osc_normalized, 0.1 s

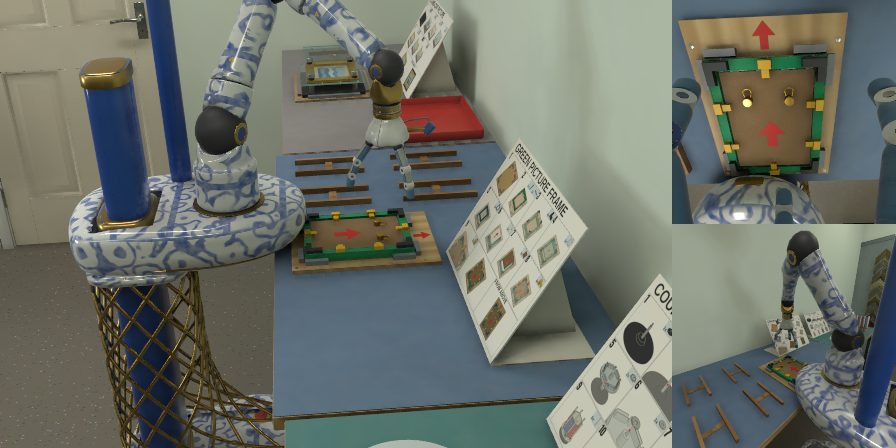R 414 -43 167, 1 0 -100, -54 -84 -1, 142, tips 0 -82 147, 71 41 147, -71 41 147. Base. Camera 217 -1694 901, 4 89 -45, 100 -7 -4

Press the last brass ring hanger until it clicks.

[-0.002, 0.030, 0.015, 0.000, 0.000, 0.000, -1.00, 0.000, 0.000, 0.000, 0.000, 0.000, 0.000, 0.000, 0.000, 0.000, 0.000, 0.000, 0.000]
